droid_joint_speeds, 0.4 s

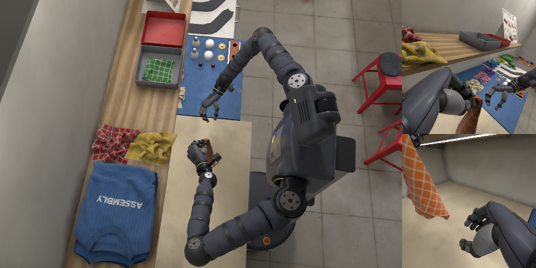R joints 67 61 -131 82 28 39 76, 397 -263 197, -23 64 -73, 87 48 14, 27, tips 15 26 124, 21 68 125, 4 68 125, -12 69 122, -28 70 109. L joints 82 39 -120 122 155 24 -22, 402 -50 392, -20 -77 -61, -92 35 -14, 0, tips 13 -37 126, 19 -50 125, 5 -48 125, -13 -47 122, -27 -49 109. Torso joints 932. Base. Camera 326 503 1784, 6 -39 -92, -98 -19 1

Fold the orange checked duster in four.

[0.00, 0.00, 0.00, 0.00, 0.00, 0.00, 0.00, 0.71, 0.000, 0.000, 0.000, 0.000, 0.000, 0.000, 0.000, 0.000, 0.000, 0.000, 0.000, 0.000, 0.000, 0.000, 0.000, -0.31, 0.07, 0.23, -0.05, -0.36, 0.01, 0.04, 1.00, 0.000, 0.000, 0.000, 0.000, 0.000, 0.000, 0.000, 0.000, 0.000, 0.000, 0.000, 0.000, 0.000, 0.000, 0.000, 0.000, 0.000, 0.000, 0.000]
